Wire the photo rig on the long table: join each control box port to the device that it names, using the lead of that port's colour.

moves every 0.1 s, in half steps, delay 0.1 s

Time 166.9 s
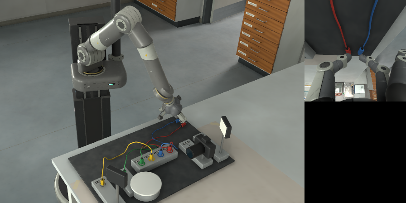C535 R552806659536586535435496576021t500477676i530622659m500521678r470625657e481659646

R510498482494484494500
R506500487495490496500
R504500493498496499500
R503500499500498500500
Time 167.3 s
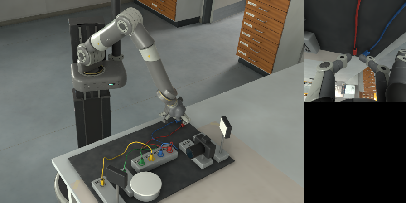C535 R555805655535587536425503566021t500477676i530622659m500521678r470625657e482661646

hold
hold
R506510508500498500500
R512520514
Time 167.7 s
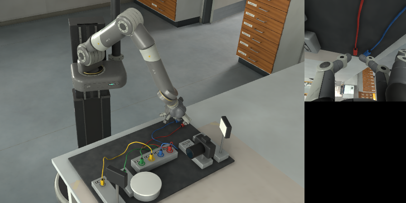C535 R555805655535587536425503566021t500477676i530622659m500521678r470625657e482661646

R511524512
R504520506
R499516502
R500512500
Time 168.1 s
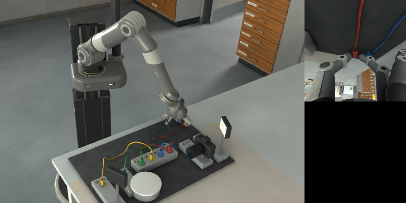C535 R557810657534587536424503565021t500477676i530622659m500521678r470625657e486665645

R501508498
R500504500
R500502500
hold
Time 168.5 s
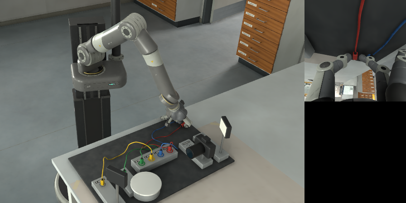C535 R557812657535587536424503565021t500477676i530622659m500521678r470625657e486666644

Rt500504500i500503498m500497500
Rt500505500m500496500
Rt500505500
Rt500506500m500495500
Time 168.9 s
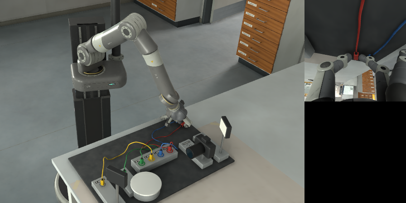C535 R557812657535587536424503565019t500478676i530623658m500520678r470625657e486666644

Rt500506499m500496500
R497502501500498500500t500506499m500496500
Rt500502499m500499500
Rt500505498i500498502m500494497r500499501
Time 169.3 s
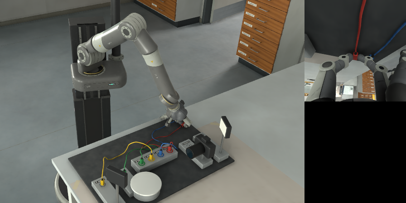C535 R557812657535587536424504565012t500482676i530625657m500516678r470625657e486666644

Rt500508497i500493506m500488495r500495504
Rt500510496m500485494r500491508
Rt500510496i500492506
R497498501i500492506m500487495r500492506
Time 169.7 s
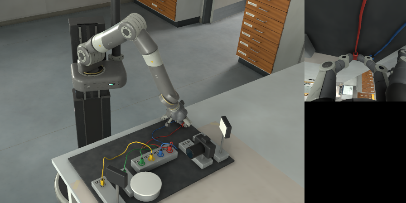C535 R557812657535586536424504564009t500482676i530620661m500515677r470620661e486666643

R497492501t500510496i500492506r500492506
R499486502i500492506r500492506
R499482502i500492505r500492505
R497478501t500507498i500492505m500491497r500496503
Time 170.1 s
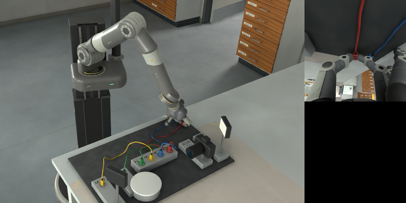C535 R557810657534587536424503564009t500483676i530612667m500515677r470611668e486665645

R497476501t500504498i500492505m500495498r500499500e486484506
R497478501i500493504r500500499
R498482499i500496502m500494498r500503498
Rt500504499
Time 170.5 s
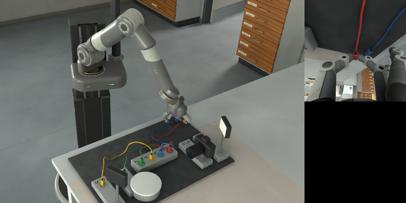C535 R556806657535587536424503565010t500483676i530603673m500516678r470605672e483661646

hold
Ri500501499r500505497
hold
R500496500t500506498i500503498m500491496r500502498
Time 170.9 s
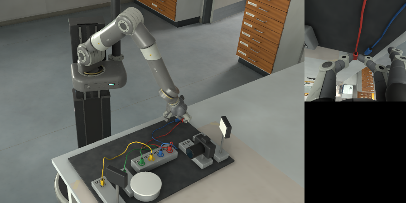C535 R556805658534587536424503564010t500482676i530601673m500516678r470610669e483661647

R501484496495500503500t500512495m500482492r500503498
R503468490488500505500t500518492i500500501m500473487r500502498
R504452487480498508500i500496502m500473487r500501499
R504444480477496512500i500494503r500499501
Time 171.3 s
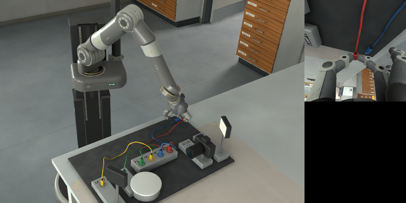C535 R557801656533588533424505564008t500483676i530604672m500515677r470611669e482657652

R505448477472496514500t500521490m500468483r500494504
R507460473469496517500t500525488i500496502m500463479
R509472473469496519500t500528485m500458474r500497502
R509482473469496519500t500531483m500454470r500498501
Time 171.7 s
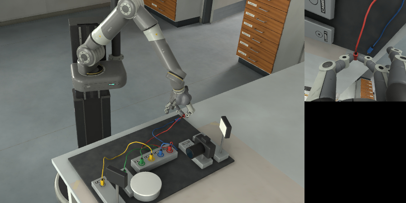C535 R557790651523596515421509560007t500484675i530598675m500514677r470606671e483650670

R509490473467496517500t500534480i500498501m500450465
R507494471467496517500t500536479m500448462e539520582
R507496471469496519500r500498501e545530588
R509500473468496521500t500535479r500497501e548538587
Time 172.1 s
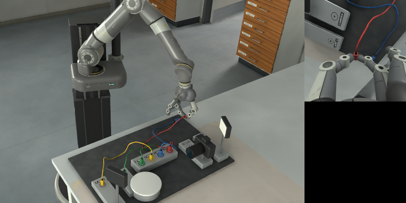C535 R559787644510599493418513555007t500485675i530595676m500514677r470604672e489651686

R509500471469496519500e546544584
R507500471469496519500r500497501e545552582
R507500471468496521500r500496502e546562580
R510500470468496521500r500495502e544570577
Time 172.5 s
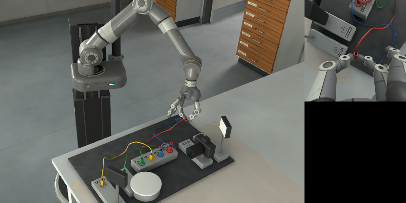C535 R560787637497596471414512550006t500485675i530595676m500514677r470601674e499660703

R510500468469498519500e542576570
R509500467470498520500r500496501e540582564
R507500466470496522500e538590557
R507504466470496522500e535596549
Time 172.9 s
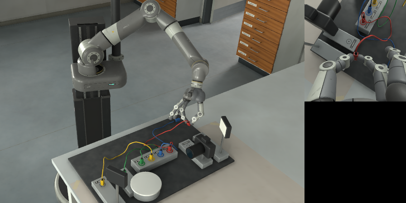C535 R562786629483585450411509545006t500485675i530595676m500514677r470595676e508676717

R507508465472498522500e533602540
R507512465472498522500e532608531
R506524462472496522500t500532482i500499500m500452467r500500501e527620526
R502536461474498521500t500535479m500448462e522628516
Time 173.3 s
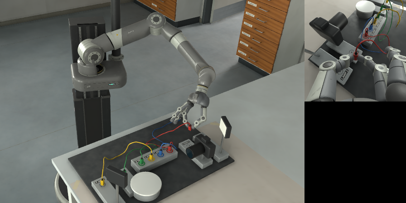C535 R564787621471568433409503542006t500485675i530595676m500514677r470594676e516698726

R501538465481498515500e518612504
R500538473486498510500t500531483i500499501m500453468r500498501
R498530480491500508500t500526487i500494503m500459475r500495502
R498522487494500504500t500521490i500492503m500466481r500495502
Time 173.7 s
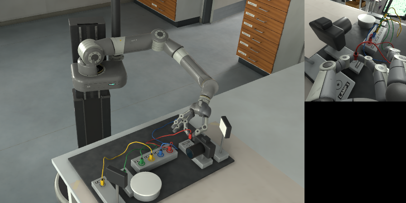C535 R564795614464553423409498541006t500485675i530594676m500514677r470594677e520722727

R501514492495498503500t500516493i500495502m500473486
R499506496i500501499r500499500
R499502497i500505498m500473487r500502499
Re500510500
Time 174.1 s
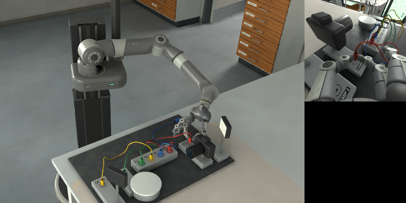C535 R564799612463549421409497541007t500484675i530588679m500515677r470590679e520727725

Ri500504498r500504498
hold
hold
hold
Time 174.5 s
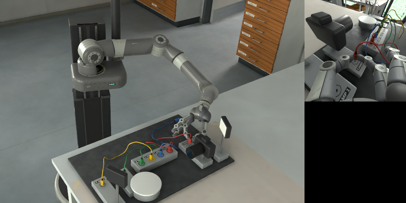C535 R564799611463550421409497541008t500484675i530593677m500515677r470593677e520728726

R497506501
R497512501497500501500
R500510500
R500506500
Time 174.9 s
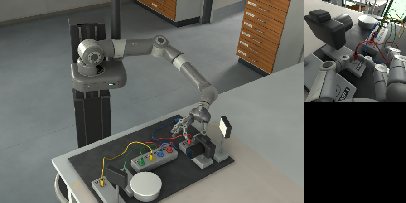C535 R564800611463549421409497541008t500484675i530593676m500515677r470594676e520729726

R498504499
R498506499
R500506500
R500506500t500518492i500501500m500470484r500501500
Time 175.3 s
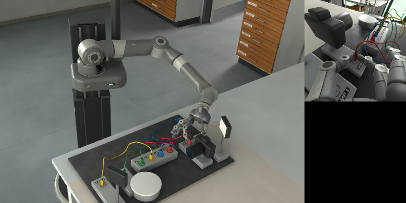C535 R564802611463548421409497541008t500484675i530593676m500515677r470594676e520730725

R498506499
R498506499t500522490m500465480
Rt500526487m500460476
Rt500529485m500456471
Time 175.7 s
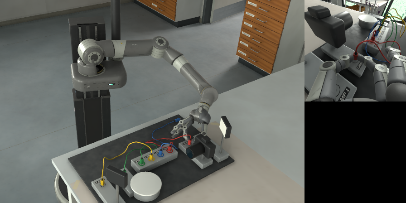C535 R564802612463548421409497541007t500484675i530595676m500514677r470595676e520731725

Rt500532482m500452466
Rt500535479m500448461
hold
R499506497
R499510497
R498512499
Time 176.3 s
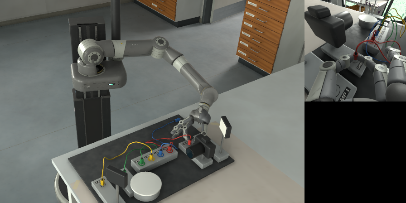C535 R564803611463548421409497541006t500485675i530595676m500514677r470595676e520731725

R496512499
R497516497
R497518497
R495520496
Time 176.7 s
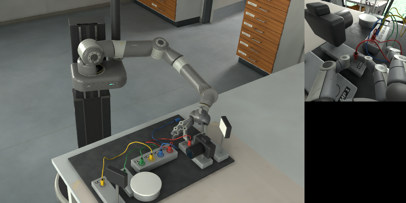C535 R564804611463548420409497540006t500485675i530595676m500514677r470595676e520732725

R496522494
R497518497
Rt500535479m500449463
hold
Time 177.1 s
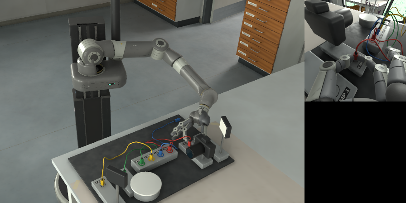C535 R564805611463548420409497540006t500485675i530595676m500514677r470595676e520733725

hold
R496512499
R498504499
R498502499
hold
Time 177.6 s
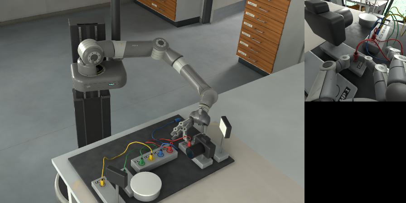C535 R564804611463548421409497541006t500485675i530595676m500514677r470595676e520732725

hold
Rt500519491m500470485
Rt500499500m500499500
Rt500498500m500501500
Rt500498500m500502500
Rt500497500m500503500
Rt500494500i500509496m500506500r500508496
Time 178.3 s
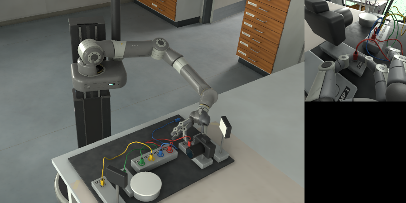C535 R564805611463549421409497541012t500482675i530595676m500517677r470595676e520732725

Rt500492500i500517491m500507500r500517491
Rt500494500i500517491m500505500r500519489
Ri500516489r500516489
Rt500499501i500514489r500513490
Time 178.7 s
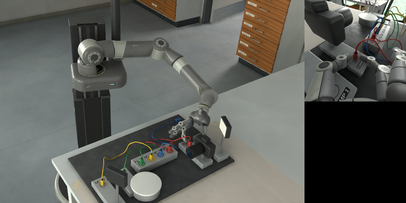C535 R564805611463549421409497541025t500475675i530611668m500523678r470611667e520732725

R501496504i500511491r500510492
R505492510i500508494r500507494
R510488520r500504497
R515482532
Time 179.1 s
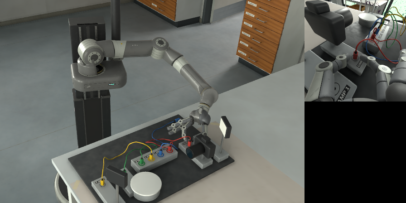C535 R565804613463548421409497541026t500474676i530624657m500524678r470623658e520732725

R518476542r500501499
R524470550
R525466552
R525466552r500504497
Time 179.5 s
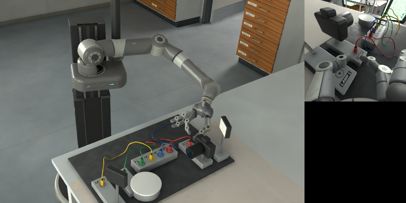C535 R569798623463549421409497540026t500474676i530625657m500524678r470622660e519729729

R525464554
R525460554r500503497
R523458547
R516456535
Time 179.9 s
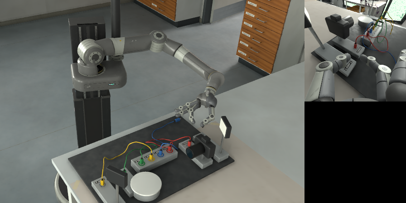C535 R575789635463549421409497540026t500474676i530624657m500524678r470625657e517725732

R510462522
R505474512
R504484506
hold
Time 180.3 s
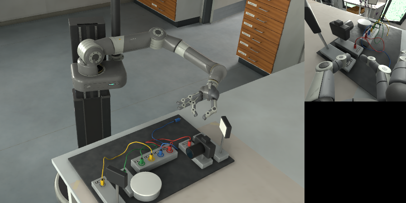C535 R577782639463549421409497541026t500474676i530624657m500524678r470625657e517721734

R500498500
hold
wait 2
Re503482490
hold
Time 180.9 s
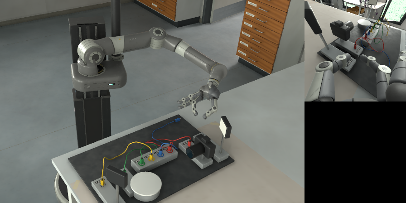C535 R577782640463548421409497541026t500474676i530624657m500524678r470625657e517720734

Rt500502500m500499501e501478490
R497492501504502495500t500504499m500496499r500499501
R497480503507502490500t500502500m500499501r500500501
R492466504511500485500t500505498m500493498r500499501
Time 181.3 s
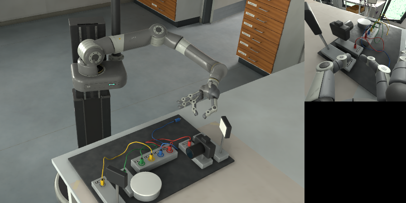C535 R577780640464551422409498541022t500476676i530624657m500522678r470625657e517715732

R492456504513502479500t500499500m500500501r500500499
R490452505517504474500t500499500e473402500
R487456506520504471500m500502501r500503497e464380486
R482462511522504471500e458382480
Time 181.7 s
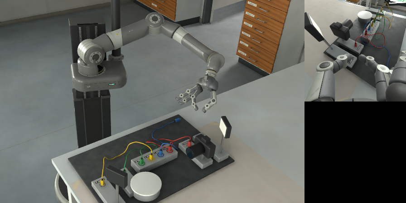C535 R576772641473565429410509543021t500477675i530624657m500521678r470620661e512699734

R479472514524506472500e457396478
R477482518524506472500e456410480
R475490517523506474500r500505496e454420481
R473494519525506474500e454428481
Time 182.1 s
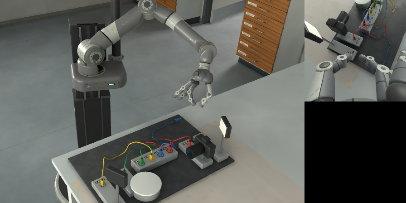C535 R571767645486581443415521549021t500477676i530624657m500521678r470622660e503675730

R472496520525508474500r500503497e452434478
R472498520525508474500
R472500520526508477500r500499500
R470500520526508477500
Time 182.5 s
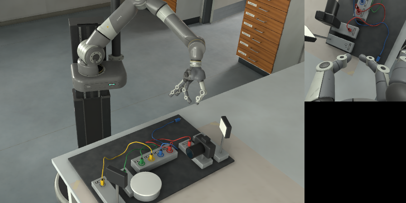C535 R566767650501591460423527558021t500477676i530624657m500521678r470625656e492660725

R469502519526508477500e447440449
R469504524528508478500r500501500e446442439
R470502522530508478500r500500501
R470502522530508480500r500500501
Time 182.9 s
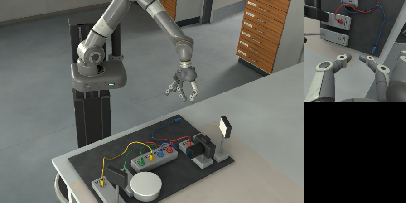C535 R559767655516596479432526569021t500477676i530624657m500521678r470626656e480647714

R470504522530508480500
R469510524531508481500
R468518521531508483500
R470532520530508485500
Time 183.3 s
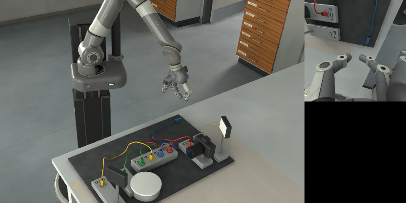C535 R553769661530595499441519578021t500477676i530624657m500521678r470624658e470639701

R475546519530508485500
R481560515526506485500
R484574510518504489500
R489582507513502494500
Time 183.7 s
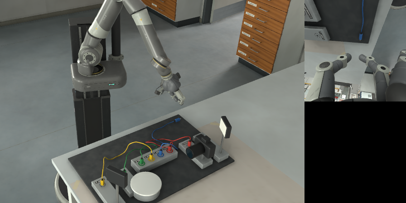C535 R548780665540590515447509584021t500477676i530624657m500521678r470623658e470639690

R494582504510500495500e568542465
R496574501509500497500e564544472
R496564501507502498500
R497550501505502497500
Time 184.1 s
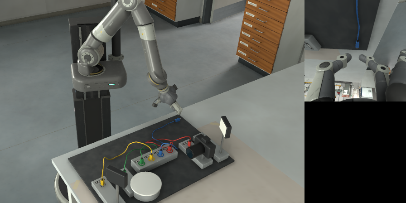C535 R547797666543588521448505585021t500477676i530624657m500521678r470623658e483647682

R497536501
R497524501
R499514502501500498500
R500508500
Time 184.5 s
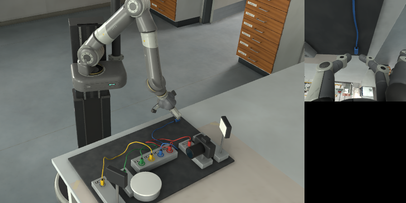C535 R546805666544587522449504586021t500477676i530624657m500521678r470623658e490653679

hold
R500500500
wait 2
R500502500
R506512508502498501500
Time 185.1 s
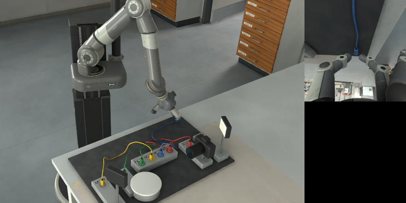C535 R546805666545587523449504586021t500477676i530624657m500521678r470623658e491654678

R512520514
R511522512
R504522508
R499518502
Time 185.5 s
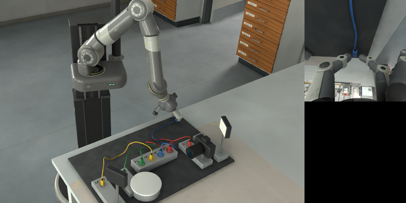C535 R549810668544587524448503585021t500477676i530624657m500521678r470623658e494657678

R500512500
R500508500
hold
R498504499
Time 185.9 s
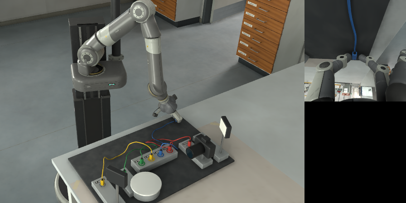C535 R549812669544586524448503585021t500477676i530624657m500520678r470623658e497659678

Rt500503500m500496500
Rt500504500
hold
Rt500504500m500495500
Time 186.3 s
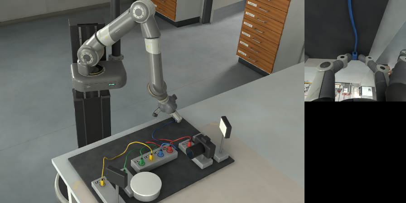C535 R548812669544586524448503585017t500479676i530624657m500519678r470623658e497659677

Rt500504500
Rt500504500m500495500
Rt500504500m500495500
Rt500501500m500497499
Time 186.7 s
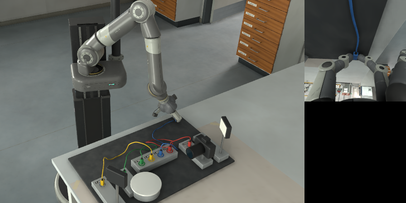C535 R548812669544586524448503585012t500482676i530624657m500517678r470623658e497659677

Rt500504498i500498502m500492497r500499501
Rt500508496i500494505m500486494r500495504
Rt500509496i500492507m500485494r500491507
R498498499i500492507r500491507
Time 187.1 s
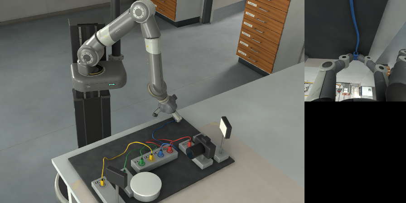C535 R549812669544586524448503585009t500483675i530621660m500516678r470620661e497659677

R498494499i500492506r500492506
R500486500t500507498i500492506m500488496r500492505
R499480502t500504499i500493505m500493498r500492505
R497476501t500503499m500494498r500493504
